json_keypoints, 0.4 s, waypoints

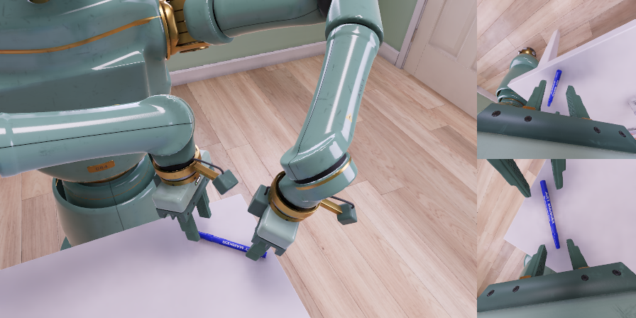R 466 142 42, 11 12 -99, 74 -67 0, 40. L 539 221 43, -21 -23 -95, 74 -67 0, 40. Camera 833 54 553, -66 29 -70, 39 92 1
{"right": {"points": [453.2, 127.2, 160.3, 444.2, 162.0, 41.9, 488.7, 121.8, 41.9]}, "left": {"points": [564.6, 248.9, 156.9, 561.2, 200.8, 43.0, 516.6, 240.9, 43.1]}}

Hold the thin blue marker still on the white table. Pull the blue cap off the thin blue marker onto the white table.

{"right": {"points": [453.8, 129.0, 141.3, 445.5, 163.4, 22.8, 489.7, 122.8, 23.1]}, "left": {"points": [562.8, 247.8, 136.6, 559.7, 200.0, 22.6, 515.2, 240.3, 22.6]}}
